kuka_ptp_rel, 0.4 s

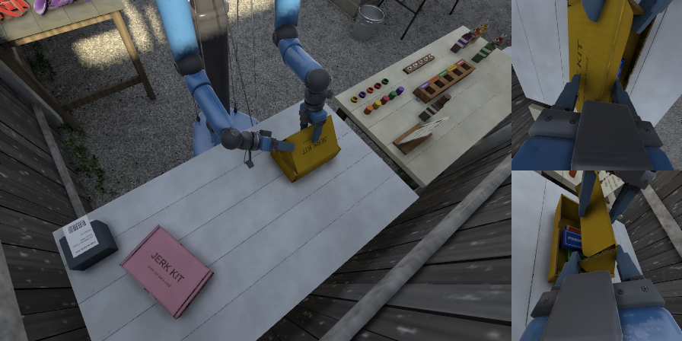R joints 3 2 83 70 -67 -137, 535 -50 134, 41 84 -35, 69 -4 72, 64. L joints -21 14 95 -4 -93 -74, 548 56 148, 27 -2 -96, -96 6 -27, 61. Torso joints 756. Base. Camera 827 -465 893, -32 31 -90, 57 82 8

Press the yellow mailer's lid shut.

R: PTP_REL {A1 0.04, A2 0.18, A3 -0.31, A4 0.05, A5 -0.01, A6 -0.09}
R: GRIP(86.2)
L: PTP_REL {A1 -0.15, A2 0.86, A3 -1.31, A4 -0.27, A5 -0.61, A6 0.03}
L: GRIP(57.8)
